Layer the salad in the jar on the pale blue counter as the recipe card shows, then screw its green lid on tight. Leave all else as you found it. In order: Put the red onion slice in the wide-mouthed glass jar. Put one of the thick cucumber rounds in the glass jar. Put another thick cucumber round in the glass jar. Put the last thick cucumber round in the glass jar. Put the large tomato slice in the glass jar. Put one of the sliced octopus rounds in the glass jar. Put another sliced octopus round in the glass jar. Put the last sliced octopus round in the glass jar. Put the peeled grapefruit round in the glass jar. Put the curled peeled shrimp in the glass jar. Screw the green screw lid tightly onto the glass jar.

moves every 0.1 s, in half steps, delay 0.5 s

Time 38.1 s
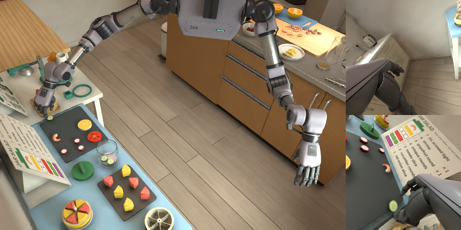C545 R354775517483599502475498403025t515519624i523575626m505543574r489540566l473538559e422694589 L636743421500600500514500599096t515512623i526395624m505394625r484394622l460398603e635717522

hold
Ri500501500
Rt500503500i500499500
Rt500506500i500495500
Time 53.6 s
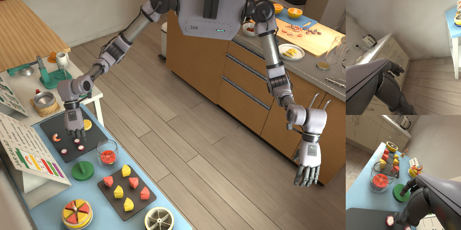C545 R409759468501600500525500403028t515516625i523574626m505544574r489540566l473537559e437710563 L636743421500600500514500599096t515512623i526395624m505394625r484394622l460398603e635717522

R500502500m500501500
hold
hold
hold
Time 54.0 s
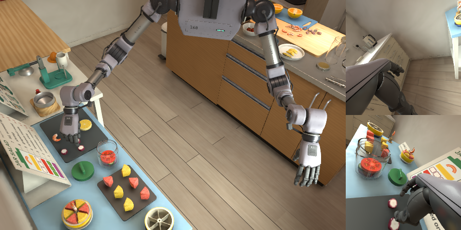C545 R401772472501600500501500400024t515519625i523574626m505543574r489540566l473537559e440713566 L636743421500600500514500599096t515512623i526395624m505394625r484394622l460398603e635717522

hold
R502500498
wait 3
R507516491
R514534484
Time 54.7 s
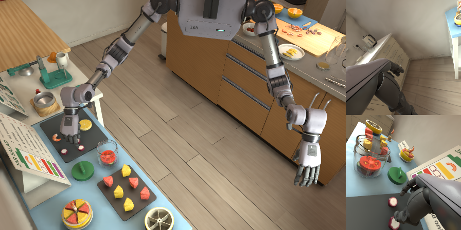C545 R401773472500600500501500400025t515519625i523574626m505544574r489540566l473537559e440713566 L636743421500600500514500599096t515512623i526395624m505394625r484394622l460398603e635717522

R514540488
R505534497
R500522500
hold
hold
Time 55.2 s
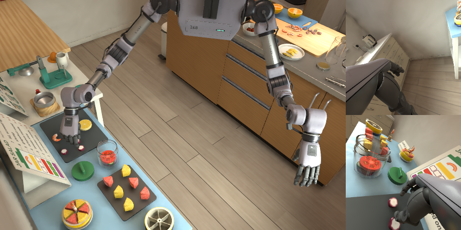C545 R402774472500600500501500400025t515519625i523574626m505544574r489540566l473537559e441714565 L636743421500600500514500599096t515512623i526395624m505394625r484394622l460398603e635717522

hold
hold
hold
hold
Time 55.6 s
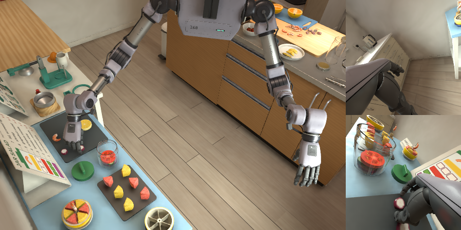C545 R404781470500600500501500400025t515519625i523574626m505544574r489540566l473537559e445716561 L636743421500600500514500599096t515512623i526395624m505394625r484394622l460398603e635717522

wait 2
Rt500504500i500496500
R498500500t500505500i500494500
Rt500505500
Rt500505500i500494500
Rt500505500i500494500
Rt500505500i500494500
Rt500502499i500497499
Rt501507498i500493497m500500498r500500499l500500499
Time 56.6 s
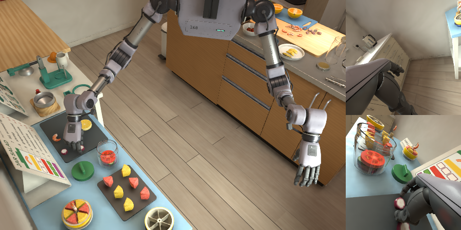C545 R404781470500600500501500400020t515522625i523571626m505544574r489540566l473537559e445716561 L636743421500600500514500599096t515512623i526395624m505394625r484394622l460398603e635717522

Rt501511497i499489496m500500497r500500497l500500497
Rt501512497m500500497
R502486500m500500497r500500497
R502464500i499490497m500500497r500500497l500500498
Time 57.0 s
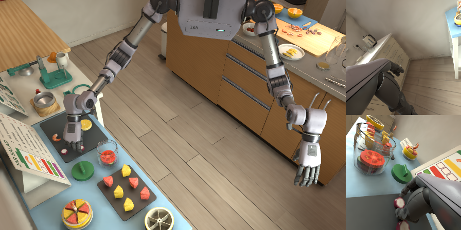C545 R404781470500600500501500400014t515526625i522566626m505544574r489540566l473537559e444715560 L636743421500600500514500599096t515512623i526395624m505394625r484394622l460398603e635717522

R508442499500492500500m500500497l500500498
R521422495500482500500t503511498m500500497r500500497l500500498
R534414489500472500500m500500497r500501497l500501498
R544410486500462498500
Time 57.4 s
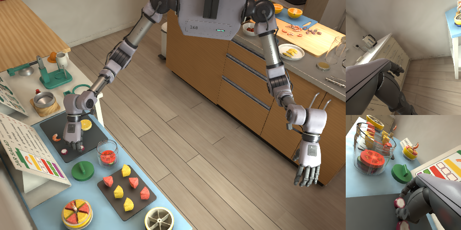C545 R404781470500600500501500400012t514527624i522564625m505544571r489540563l473537557e444715561 L636743421500600500514500599096t515512623i526395624m505394625r484394622l460398603e635717522

R553422483500456498500i499489497m500500497r500501498l500501498
R557442482502454500500
R566462479502454498500
R570482477500454498500m500501498r500501499l500501499
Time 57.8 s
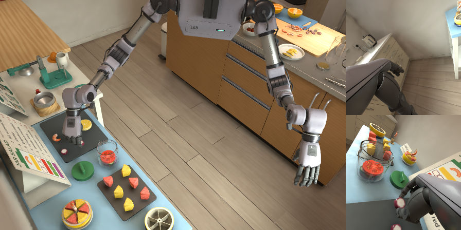C545 R407767469499600500510500400012t514527624i522564625m505544568r489540560l473537554e439713565 L636743421500600500514500599096t515512623i526395624m505394625r484394622l460398603e635717522

R574494478500454498500
R572502478500456498500
R568502479500458500500
R555500483500466500500
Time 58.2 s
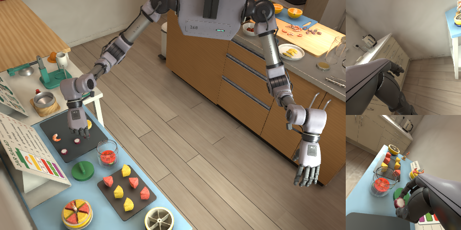C545 R417753466499600500537500407012t515528624i522564625m505544565r488541557l473539552e438710562 L636743421500600500514500599096t515512623i526395624m505394625r484394622l460398603e635717522

R538502489502478498500
R517500494
R502500498500498500500
hold
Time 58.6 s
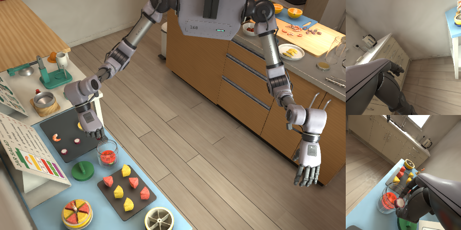C545 R433751461500600500567500426012t515528624i522564625m505545563r488542556l472539551e445712552 L636743421500600500514500599096t515512623i526395624m505394625r484394622l460398603e635717522

hold
R504512501
R508522501
R508528503
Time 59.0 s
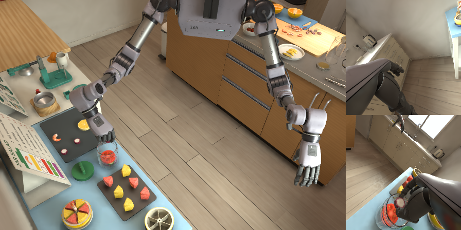C545 R441751459500600500579500438012t515528624i522564625m505545563r488542556l472540551e450713545 L636743421500600500514500599096t515512623i526395624m505394625r484394622l460398603e635717522

R506526501
R502522500
R500518500
R500512500
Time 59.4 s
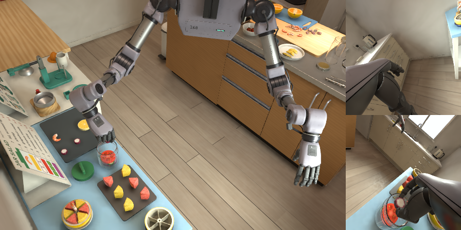C545 R441752459500600500579500439012t515528624i522564625m505545563r488542556l472540551e451714545 L636743421500600500514500599096t515512623i526395624m505394625r484394622l460398603e635717522

hold
hold
hold
Rt501505499i499495499
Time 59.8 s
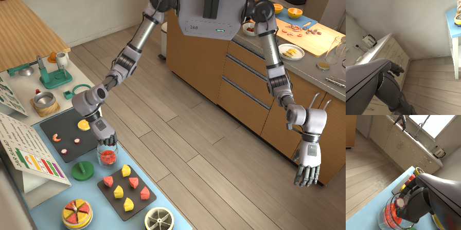C545 R443757459500600500579500439012t515528624i522564625m505545563r488542556l472540551e453715545 L636743421500600500514500599096t515512623i526395624m505394625r484394622l460398603e635717522

Rt501500500i500499500
Rt500499500i500501500
hold
Rt500499500i500501500
hold
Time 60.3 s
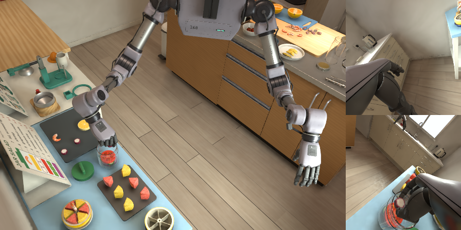C545 R443759459500600500579500439012t515527624i522564625m505545563r488542556l472540551e453715545 L636743421500600500514500599096t515512623i526395624m505394625r484394622l460398603e635717522

Rt500495500i500504500m500500501
Rt500496500i500504500m500499505r500499505l500499504
Rt500497500m500498507r500498506l501498505
Rm500498508r500498506l501498505
Ri500501500m500500506r500499505l500499504
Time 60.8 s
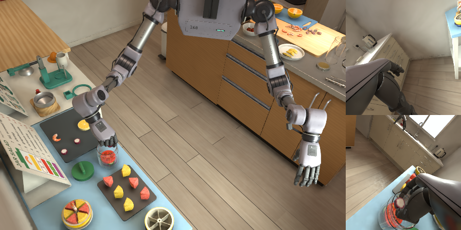C545 R443759459500600500579500439015t515525625i522567626m505545563r488542556l472540551e453715545 L636743421500600500514500599096t515512623i526395624m505394625r484394622l460398603e635717522

Rm500501504l500500503
R500488502i500502500r500500503
R498466502
R481458509500508500500i500501500m500500501
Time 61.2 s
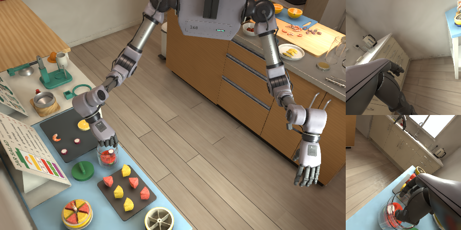C545 R443759459500600500579500439020t515522624i523570626m505544567r489541560l473538555e453715545 L636743421500600500514500599096t515512623i526395624m505394625r484394622l460398603e635717522

R448468523500524500500
R424484538500534500500
R413498544500540498500
R409512544500544498500
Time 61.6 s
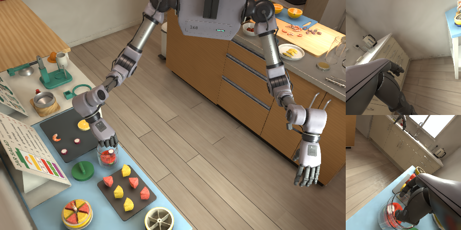C545 R443758459500600500579500439020t515522625i523571626m505544573r489540565l473537559e453715545 L636743421500600500514500599096t515512623i526395624m505394625r484394622l460398603e635717522

R413526542500544500500
R416542541500546500500
R424554538498544500500
R426560536498544502500
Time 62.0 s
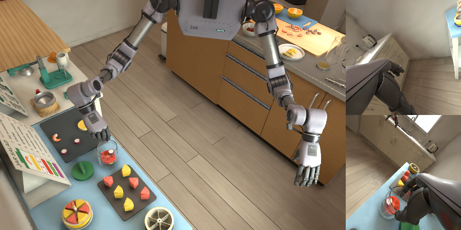C545 R430751465500600500566500424021t515521625i523572626m505544574r489540566l473538559e440711558 L636743421500600500514500599096t515512623i526395624m505394625r484394622l460398603e635717522

R426562536500544502500
R437556530500538502500
R454544524500530502500
R474526515500518502500
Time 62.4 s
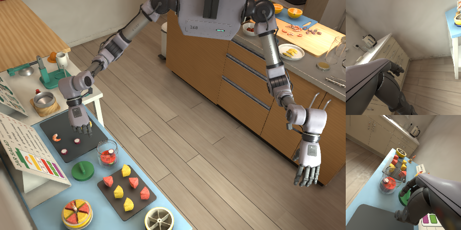C545 R413757473501600501540500408021t515521625i523572626m505544574r489540566l473538559e434708568 L636743421500600500514500599096t515512623i526395624m505394625r484394622l460398603e635717522

R489512505500508502500
hold
R502502500500500500500
hold
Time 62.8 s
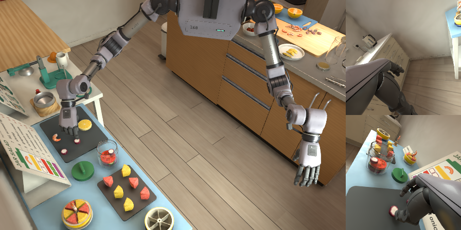C545 R398769481501600500509500400021t515521625i523572626m505544574r489540566l473538559e433708574 L636743421500600500514500599096t515512623i526395624m505394625r484394622l460398603e635717522

R500500500
R505508495t500498500i500502500
R514524486
R514536486
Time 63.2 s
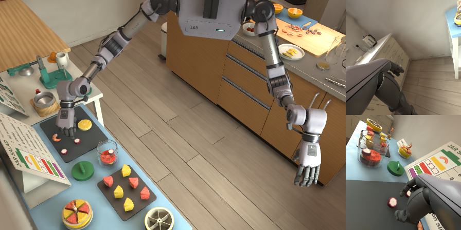C545 R394773482500600500500500400021t515521625i523572626m505544574r489540566l473538559e433708575 L636743421500600500514500599096t515512623i526395624m505394625r484394622l460398603e635717522

R509538491
R502530498
hold
R500502500
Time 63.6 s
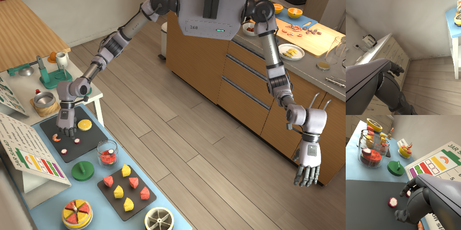C545 R395774482500600500501500400022t515521625i523573626m505544574r489540566l473538559e435710573 L636743421500600500514500599096t515512623i526395624m505394625r484394622l460398603e635717522

hold
hold
Rt500505500i499496500
Rt500506500i499494500
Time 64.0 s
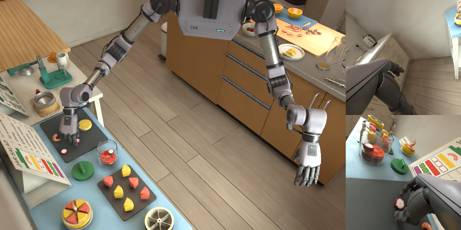C545 R397781480500600500501500400024t515520625i523574626m505544574r489540566l473538559e438713570 L636743421500600500514500599096t515512623i526395624m505394625r484394622l460398603e635717522

Rt500506500
Rt500505500i499494500
Rt500505500i499494500
Rt500502500i499496500
Rt501504499i500495499r500500499
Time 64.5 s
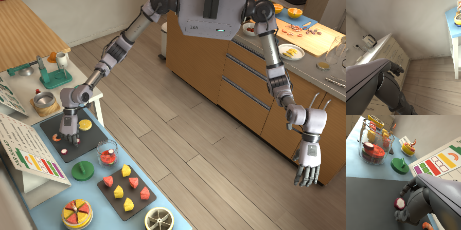C545 R397781480500600500501500400021t515522625i523572626m505544574r489540566l473538559e438713570 L636743421500600500514500599096t515512623i526395624m505394625r484394622l460398603e635717522

Rt501509497i499492497m500500497r500500497l500500498
Rt502512497i499489496
Rm500500497r500500497l500500497
R500490500t502512497i499488496m500500497r500500497
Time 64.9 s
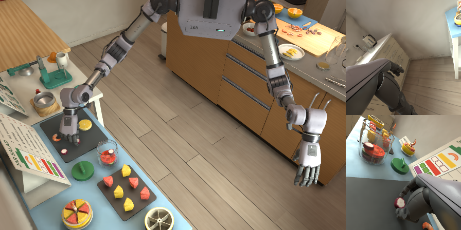C545 R397781480500600500501500400014t514526625i522566626m505544574r489540566l473538559e438713570 L636743421500600500514500599096t515512623i526395624m505394625r484394622l460398603e635717522

R500470498i499489497m500500497l500500498
R507450495m500500497r500500497l500500498
R518432486
R533428478500502500500m500500497r500501497l500501498
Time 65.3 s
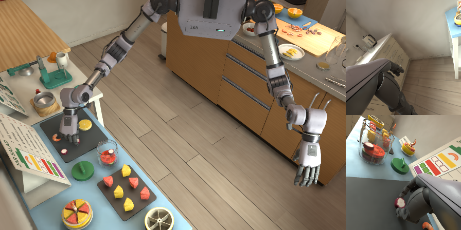C545 R397781480500600500501500400012t514528624i522565625m505544571r489540563l473538557e438713570 L636743421500600500514500599096t515512623i526395624m505394625r484394622l460398603e635717522

R547428468
R556434463500502498500
R558436460500504498500m500500497r500501498l500501498
R561446456
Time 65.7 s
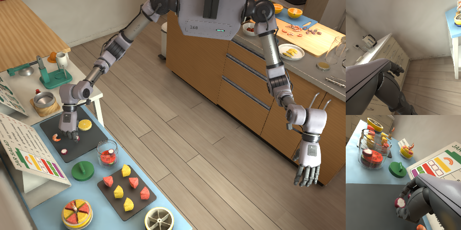C545 R398773479500600500501500400011t514528624i522565626m505544568r489540560l473538555e436711572 L636743421500600500514500599096t515512623i526395624m505394625r484394622l460398603e635717522

R569462453500502500500
R576478448500504500500m500501499r500502499l500501499
R576494448
R567502453500502500500
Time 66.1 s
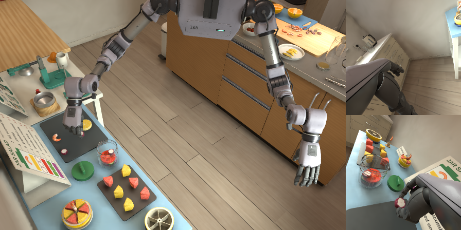C545 R409758472500600500499500400011t514528624i522565626m505544565r488541558l473539553e436711573 L636743421500600500514500599096t515512623i526395624m505394625r484394622l460398603e635717522

R549502466
R529502482
R511500491
hold
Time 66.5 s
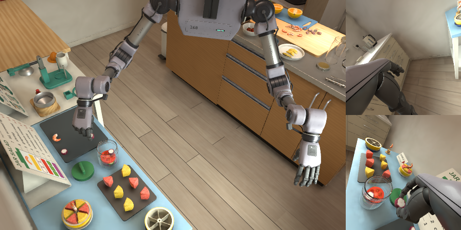C545 R424750462500600500496500400011t514528624i522565626m505544563r488543556l472540551e446717564 L636743421500600500514500599096t515512623i526395624m505394625r484394622l460398603e635717522

hold
hold
R502512498
R507524495
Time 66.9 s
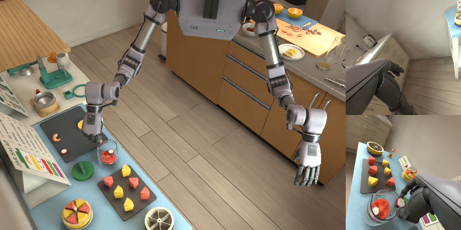C545 R433751455500600500495500400012t514528624i522565626m505545563r488543555l472540551e458722554 L636743421500600500514500599096t515512623i526395624m505394625r484394622l460398603e635717522

R507528495
R505524497
R500522500t504511497i499488496
R500520500
hold
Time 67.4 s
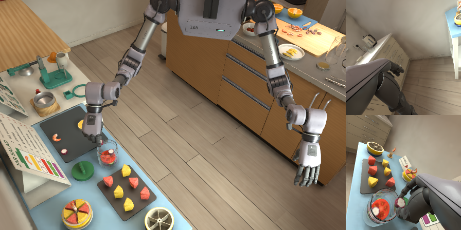C545 R433752455500600500496500400012t514528624i522565626m505545563r488543555l472540551e458722554 L636743421500600500514500599096t515512623i526395624m505394625r484394622l460398603e635717522

R500504500
hold
hold
Rt501509498i499491498
